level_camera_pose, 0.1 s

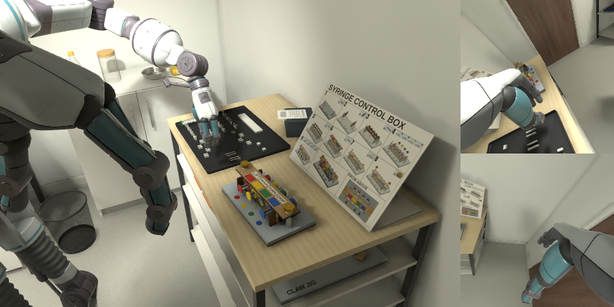R -145 195 240, 0 100 0, 99 0 -14, 119, tips 21 -14 152, 30 130 154, 6 130 155. L -119 601 1024, 1 100 -1, -43 1 90, 23, tips 22 -36 153, 34 -80 155, 9 -80 155. Base. Camera 729, -4 54 84, 100 7 0
R464549310500600500599500486119t500500500i500500500m500500500 L470650506501600499457501590023t500500500i500500500m500500500 B500500500

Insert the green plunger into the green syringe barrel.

L466650520500600499457501590023
